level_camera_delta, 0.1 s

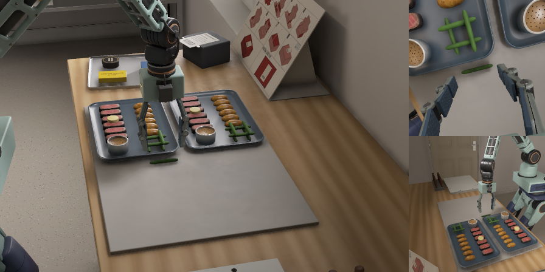R -95 820 1417, 0 100 1, 97 0 23, 77. Base. Camera 894, 0 50 87, 100 0 0

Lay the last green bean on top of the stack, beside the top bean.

R500500500500500500508 B500500500
